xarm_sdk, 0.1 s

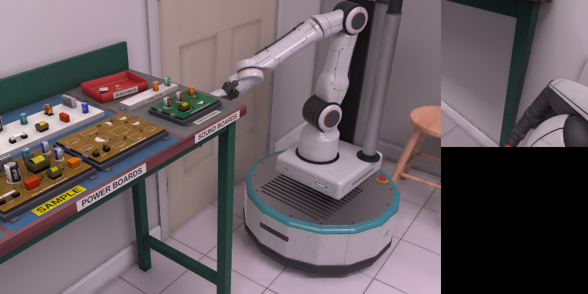R 540 -189 592, 42 14 -90, 41 -91 5, 2, tips 22 49 177, 23 81 178, 9 64 90, -14 61 80, -31 60 72. Camera 1552 881 1377, -64 -60 -48, -69 72 1
arm.set_servo_cartesian([539.7, -189.3, 592.4, 177.0, -26.3, 25.3])
arm.set_gripper_position(13)
arm.move_thumb(21.8, 49.3, 176.9)
arm.move_index(22.6, 81.1, 177.9)
arm.move_middle(9.5, 64.2, 89.6)
arm.move_ring(-14.0, 61.1, 79.7)
arm.move_little(-31.2, 59.6, 72.4)

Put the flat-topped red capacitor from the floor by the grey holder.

arm.set_servo_cartesian([535.1, -183.2, 604.5, 178.9, -28.5, 21.1])
arm.set_gripper_position(0)
arm.move_thumb(22.7, 58.0, 174.7)
arm.move_index(23.9, 73.7, 175.9)
arm.move_middle(9.4, 64.1, 89.4)
arm.move_ring(-14.2, 61.5, 79.4)
arm.move_little(-30.7, 59.3, 72.8)
